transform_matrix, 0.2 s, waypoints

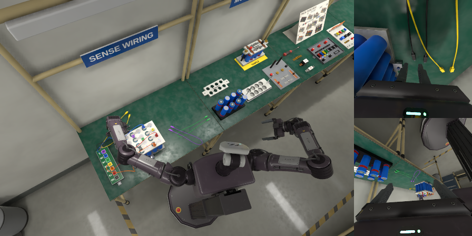R 268 -419 286, 23 63 -74, -94 34 0, 110. L 542 481 59, 13 -39 -91, 95 32 0, 26. Base. Camera -94 343 1560, 40 -15 -91, -22 -97 7
right matrix: -0.250 -0.940 0.231 0.268 -0.700 0.340 0.628 -0.419 -0.669 -0.004 -0.743 0.286; gripper: 0.110
left matrix: -0.290 0.948 0.129 0.542 0.866 0.317 -0.387 0.481 -0.408 -0.001 -0.913 0.059; gripper: 0.026
base: 0.000 0.000 0.000

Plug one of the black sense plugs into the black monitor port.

right matrix: -0.250 -0.940 0.231 0.268 -0.700 0.340 0.628 -0.419 -0.669 -0.005 -0.744 0.286
left matrix: -0.285 0.951 0.119 0.542 0.875 0.309 -0.374 0.482 -0.392 -0.002 -0.920 0.054
